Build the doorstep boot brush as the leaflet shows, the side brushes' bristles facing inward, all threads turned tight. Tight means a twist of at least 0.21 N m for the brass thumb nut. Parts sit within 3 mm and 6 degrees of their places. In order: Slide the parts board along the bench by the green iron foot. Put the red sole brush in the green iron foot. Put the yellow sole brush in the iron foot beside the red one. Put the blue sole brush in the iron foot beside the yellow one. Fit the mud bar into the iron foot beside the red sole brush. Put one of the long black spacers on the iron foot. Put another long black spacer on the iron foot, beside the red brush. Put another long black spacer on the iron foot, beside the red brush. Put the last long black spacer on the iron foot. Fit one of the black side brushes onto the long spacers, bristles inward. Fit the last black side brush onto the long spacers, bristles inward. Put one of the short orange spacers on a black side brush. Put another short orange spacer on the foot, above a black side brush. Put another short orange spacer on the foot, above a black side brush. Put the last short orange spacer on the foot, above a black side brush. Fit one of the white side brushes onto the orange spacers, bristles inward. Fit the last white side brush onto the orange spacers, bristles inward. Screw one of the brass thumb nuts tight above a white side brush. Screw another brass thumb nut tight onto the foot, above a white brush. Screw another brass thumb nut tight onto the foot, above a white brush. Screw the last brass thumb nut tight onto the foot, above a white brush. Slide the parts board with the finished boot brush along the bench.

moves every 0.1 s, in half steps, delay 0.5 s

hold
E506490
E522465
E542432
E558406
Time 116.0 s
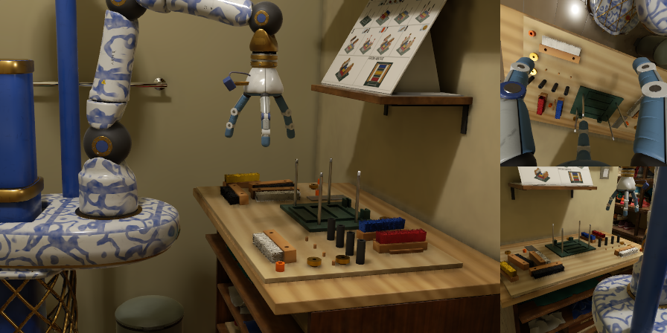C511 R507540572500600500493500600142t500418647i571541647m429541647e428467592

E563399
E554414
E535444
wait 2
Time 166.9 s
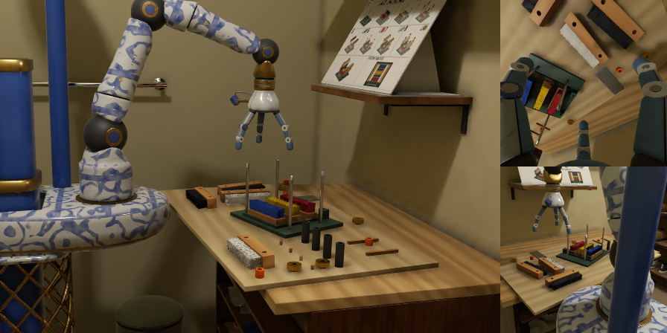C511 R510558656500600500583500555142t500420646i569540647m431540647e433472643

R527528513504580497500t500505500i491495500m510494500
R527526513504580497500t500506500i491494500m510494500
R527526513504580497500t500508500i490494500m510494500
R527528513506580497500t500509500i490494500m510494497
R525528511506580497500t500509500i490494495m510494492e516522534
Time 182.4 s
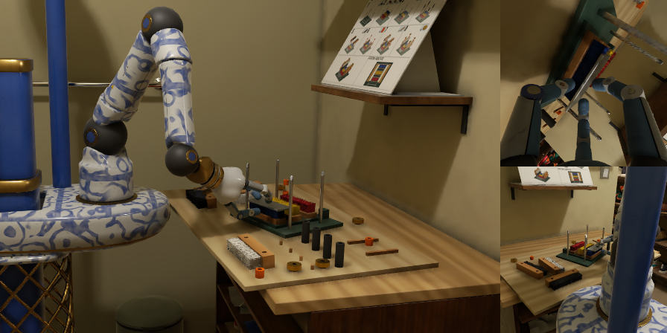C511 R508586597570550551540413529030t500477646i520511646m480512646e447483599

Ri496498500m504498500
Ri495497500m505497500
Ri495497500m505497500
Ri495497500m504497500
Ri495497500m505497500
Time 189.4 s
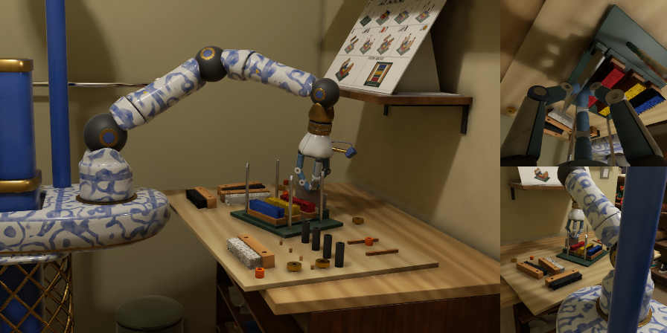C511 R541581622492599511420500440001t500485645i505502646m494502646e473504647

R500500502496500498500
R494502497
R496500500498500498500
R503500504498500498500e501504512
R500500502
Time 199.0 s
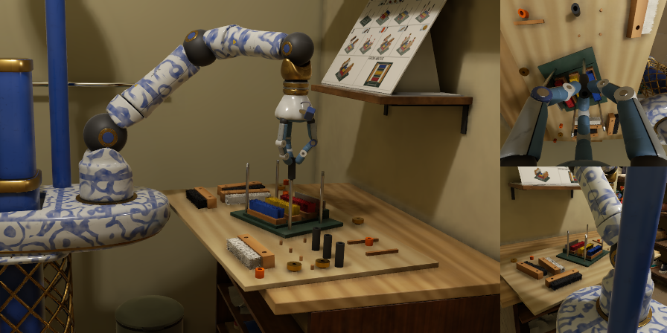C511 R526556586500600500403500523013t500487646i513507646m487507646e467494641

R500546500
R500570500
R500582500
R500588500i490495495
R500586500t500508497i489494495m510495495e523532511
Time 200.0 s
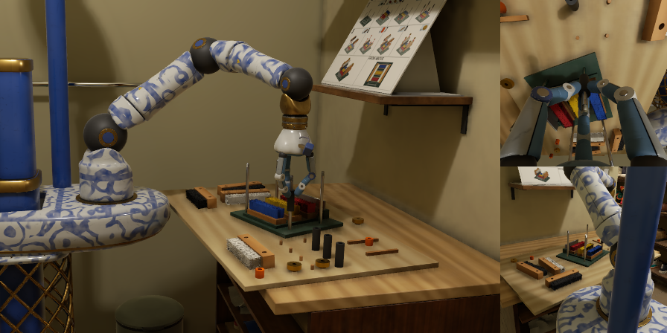C511 R526579586500600501403500523013t500487646i513507646m487507646e472500643

Ri491496496
R500500500t500505498i493497497m506497497
Rt500502499i498499499m502499499
R500498500t500499500i501500500m499500500
Rt500499500i501500500m499500500
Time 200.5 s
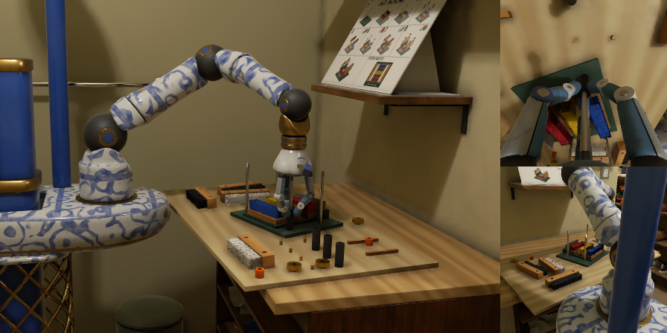C511 R526587586500600500403500523012t500487646i513507646m487507646e474503644

R500496500t500498500i501501500m499501500
R500478500t500498500i502501500m498501500
R500454500t500494500i505503500m495503500
R500420500t500494500
R500396498i503502500m497501500
R500392498
R500406496
R508442485
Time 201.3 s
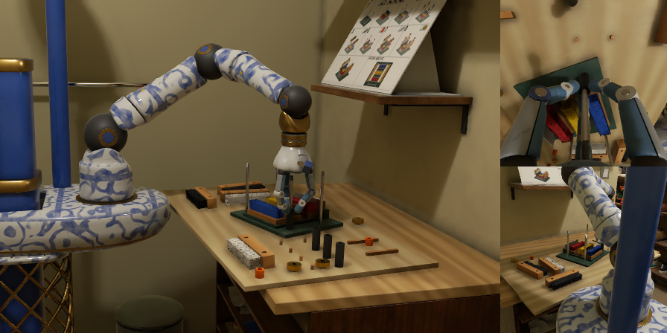C511 R526584586500600500403500522019t500484647i515509647m485509646e473502644

R514478465t500497500i502501500m498502500
R529514439500498500500t500496500i503502500m496503500
R540534418500496500500i503502500
R543550408500496500500t500498500
R541560410500496498500
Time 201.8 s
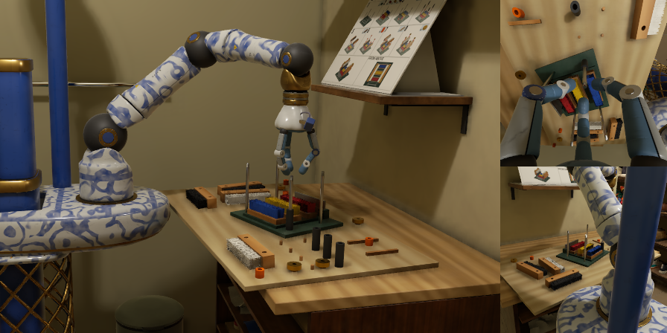C511 R526559586500600500403500522028t500478647i519511647m481510646e467495642

R530576431e533562440
R519586456498498498500e528554469
R512578481
R505560495
R500532500
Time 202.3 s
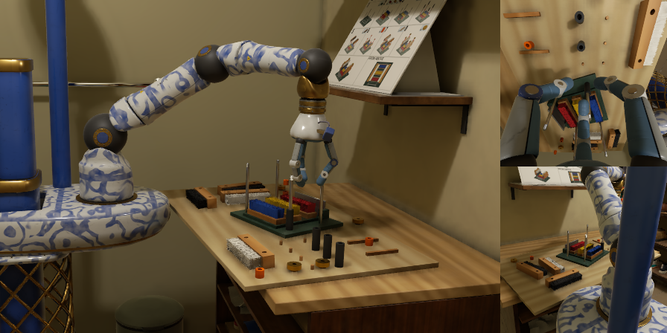C511 R536567565499600500402499520036t500474647i522513647m477513646e478507621

hold
R500500500
hold
R500504500t500503500i497498500m502499500
R500520500t500505500i496498500m504498500
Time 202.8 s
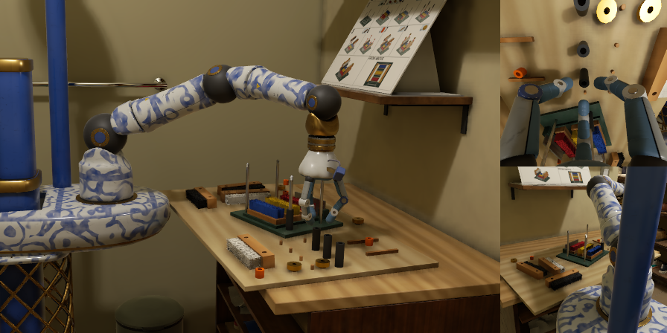C511 R539584560500600500402500519036t500474647i522513647m477513646e482516617

R500534500t500505500i495497500
R500526498t500505500i495497500m504498500
R500510500t500505500i495497500m504498500
Rt500505500i495497500m504498500
Rt500505500i495497500m504498500
Rt500505500i495497500m504497500
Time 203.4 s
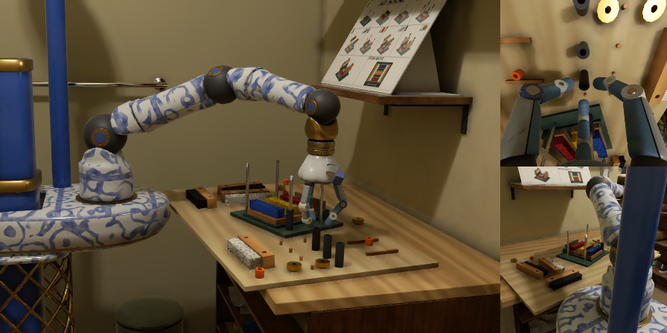C511 R539587560500600500402500519030t500478647i520511647m479512646e483517618

Rt500505500i499499499m504497500
Rt500501500i498499499m500499500
Rt500504497i492495496m505497497
Rt500508496i488493494m509495495
R500496500t500508496
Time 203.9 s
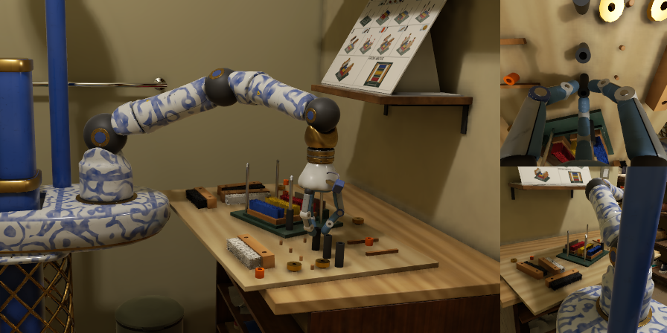C511 R539590560500600500402500519016t500485647i513508647m485509646e483517618

R500474502500498500500i490494495m508496496
R503450512500496500500
R507430541500486500500i491493495
R514422572500476500500
R517414595502470500500
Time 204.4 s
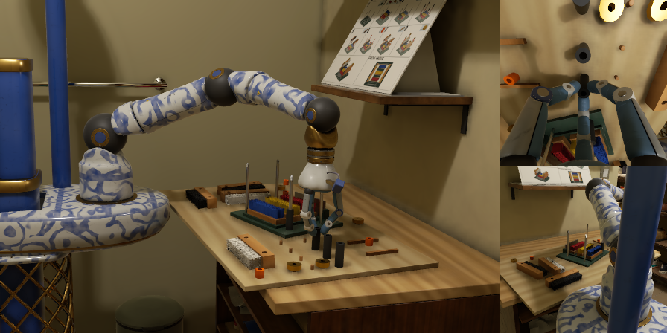C511 R539590560500600500402500519013t500486647i512507647m486508646e483517618

R518410601502468500500e480464552
R518410601500468502500t500509496i489492494m510495495
R518412601500468502500t500510495i487492492m511494494
R515420590500472500500i487491492m512494494
R513432576502476500500
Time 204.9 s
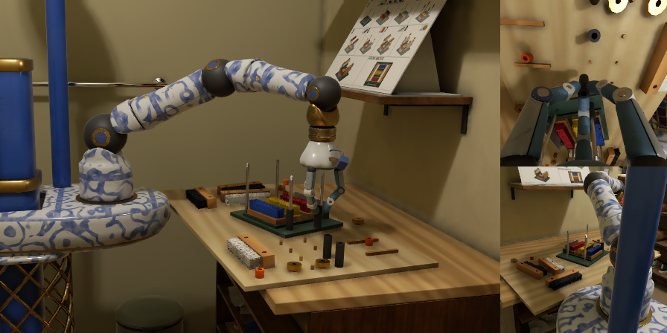C511 R541574570501600499400501507013t500486647i512507647m486508646e479508625

R510464552502482500500m511494494
R505494527
R503506510t500508496i489492494m509495495
Rt500507497i491493495m507496497
hold
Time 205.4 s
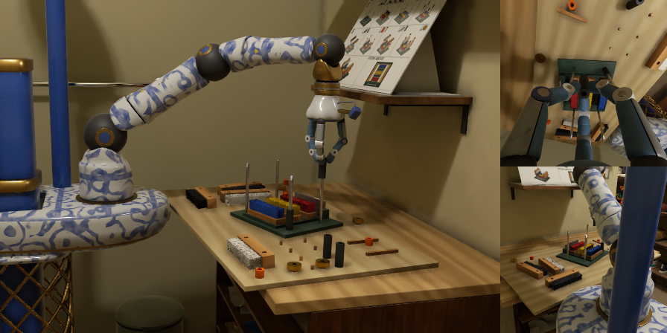C511 R545552595501600499402500479012t500487646i512507647m487508646e474501634

hold
R498510500500498498500m508496496
R496522500500498496500
R496526500
R498522500
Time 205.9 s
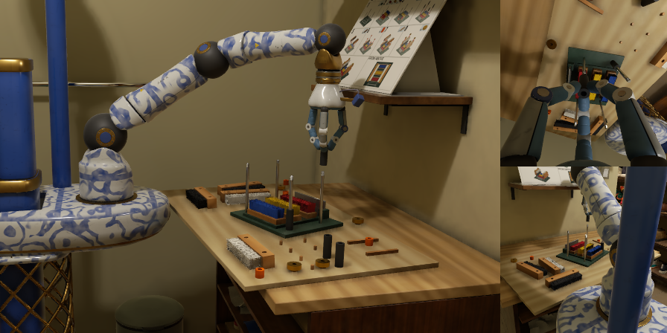C511 R546550601500600500404500474013t500486647i512507647m487508646e474501635

R500520500
R500518500
hold
R500504500
hold
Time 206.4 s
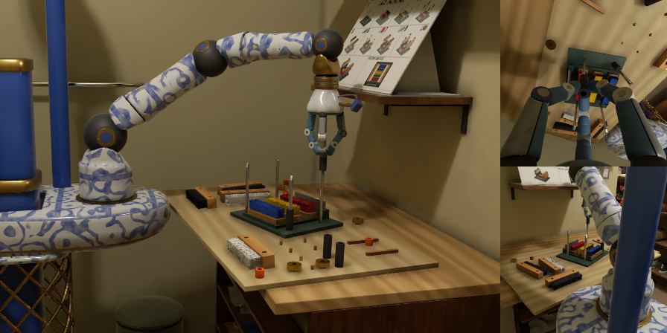C511 R546554601502600500404502473013t500486647i512507647m487508646e473500638

hold
R500522500
R500546500
R500570500
R500582500
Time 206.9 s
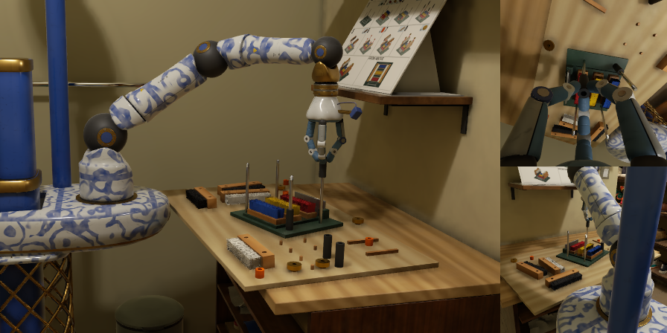C511 R546557601502600500404502473013t500486647i512507647m487508646e473501639

R500586500e514526518
R500584500t500509495i489493493m509495495e516530516
R500572500t500510495i487492493m510494495
R498556500i487492492m511493494
R498530500t500510495
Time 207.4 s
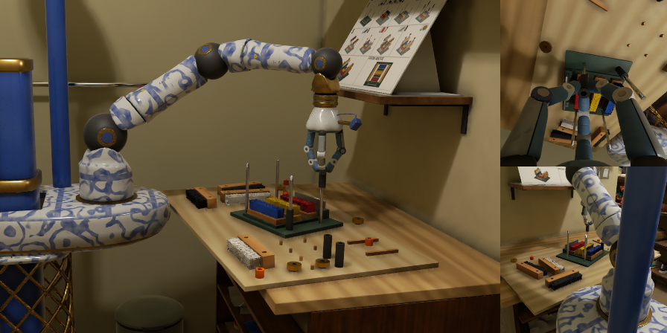C511 R546568601502600500404502473013t500486647i512507647m487508646e474503641

Rt500507497i491493495m507496497
hold
R500500500t500509496i490493495m509496496
Rt500506497i493495496m506497497
Rt500502499i498498499m502499499
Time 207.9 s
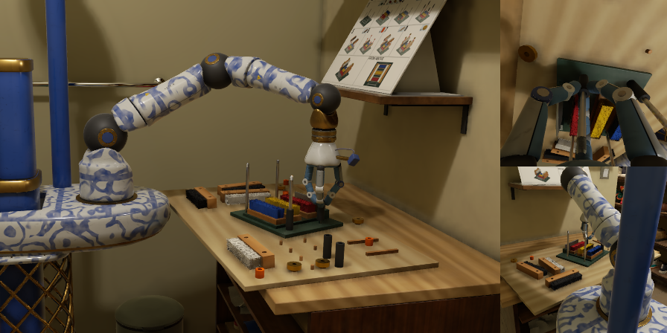C511 R546586601502600500404502473012t500486646i511507647m487508646e477509644

R500498500t500499500i501500500m499500500
Rt500499500i501501500m499501500
R500494500t500498500i501501500m498501500
R500476500t500498500i502501500m498501500
R500452500t500494500i506503500m495503500
R500418500i505503499m496502500
R500392498m498501500
R498390498
R498408496
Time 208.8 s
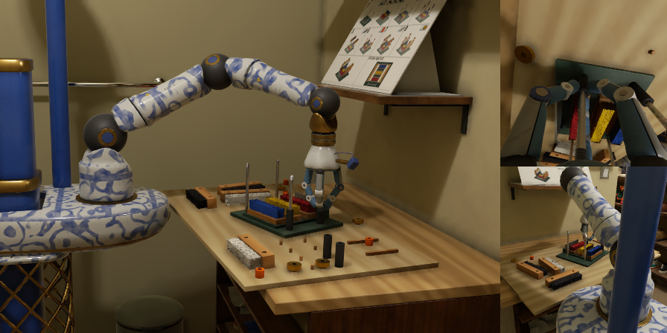C511 R546586601502600500404502473018t500484647i514508647m484509646e477508644

R498446480500498500500
R497486457500494502500t500497499i503501500m498501500
R494522429502486502500t500496499i504502500m497502500
R491542404502482500500t500497500e522526448
R489552390500480500500e523532440
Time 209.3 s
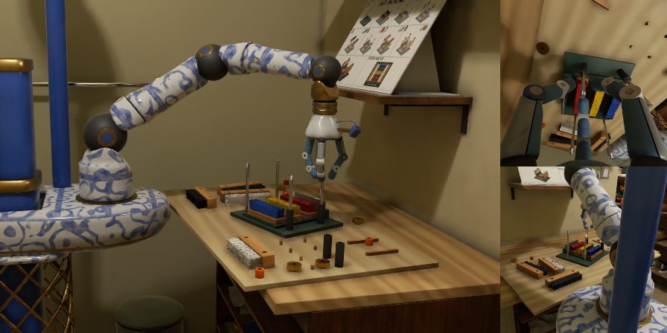C511 R546563601502600500404502473028t500478647i519511646m481511646e473501639

R490552384498480500500
R490554384498480500500
R490554384498480500500
R489552390500482500500
R490548398500484500500
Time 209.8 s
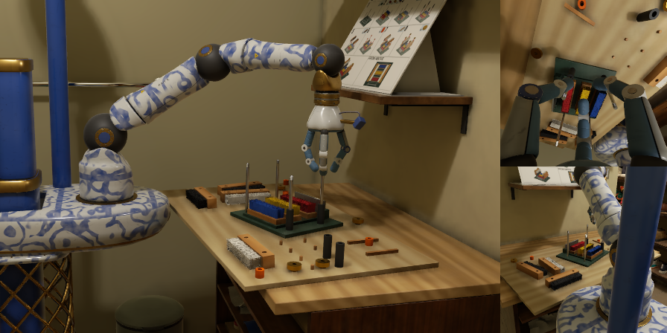C511 R544564584501600501407502463035t500474646i522513646m478512646e477506627

R494544429498488500500
R498538464
R499522488498498500500
hold
R500500500
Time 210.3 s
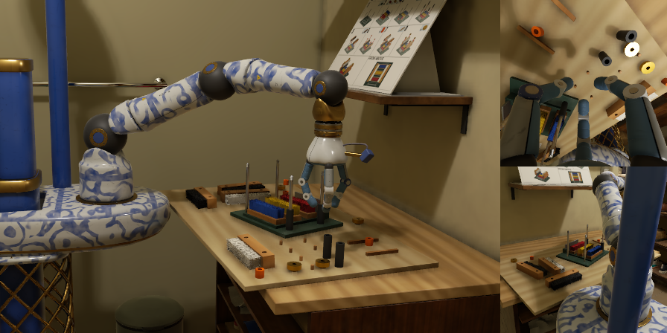C511 R542578554500600501415500448036t500474647i523513646m478513646e480518605

hold
hold
hold
R506510501
R512520501t500503500i498499500m502499500
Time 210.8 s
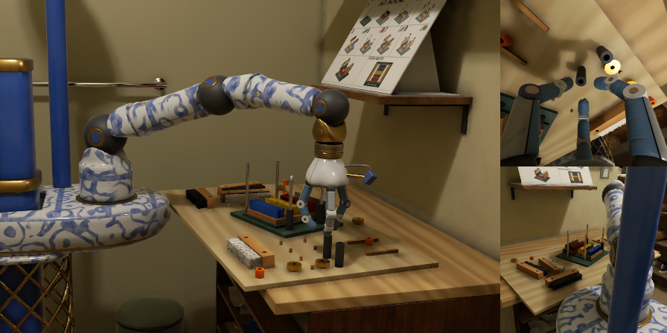C511 R541585547500600500417500444036t500474647i523513646m478513646e480521601

R512526501t500502499
R506522501t500505498i494497498m506497498
R502514500t500504500i497498500m503498500
Ri497498501m503498501
Rt500502501i498499501m502499501
Rt500504500i496498500m504498500
